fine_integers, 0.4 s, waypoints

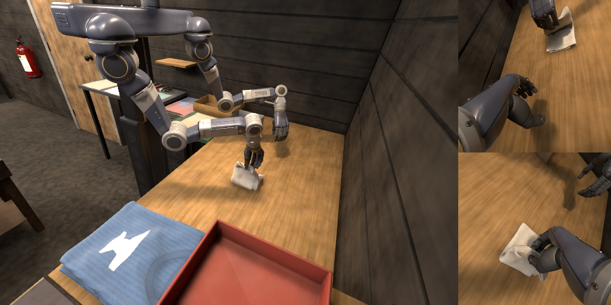R 427 73 890, 0 -34 -94, 0 94 -34, 5, tips 16 39 123, 21 59 125, 4 60 125, -13 55 122, -28 57 109. L 461 386 914, -4 7 -100, -53 84 9, 53, tips 15 -13 124, 21 -81 125, 4 -81 125, -13 -81 122, -27 -83 109. Base. Camera 674 -651 1469, -36 75 -55, 89 46 5
42734,7317,88994,39,-30944,5389,514,1623,3938,12285,2093,5928,12495,385,5975,12496,-1292,5513,12195,-2801,5674,10941,46098,38583,91431,8631,-29959,-1287,5282,1488,-1290,12439,2088,-8062,12540,419,-8081,12550,-1254,-8125,12154,-2726,-8268,10930,0,0,0

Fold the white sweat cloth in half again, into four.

42675,10061,85974,26,-30473,7648,0,1725,5350,11723,2001,5128,12214,465,5401,12302,-1286,5469,12181,-2794,5669,10942,46152,38565,91413,8793,-29869,-1341,5247,1420,-1309,12439,2092,-8043,12539,416,-8062,12546,-1259,-8165,12151,-2726,-8272,10928,3,17,0
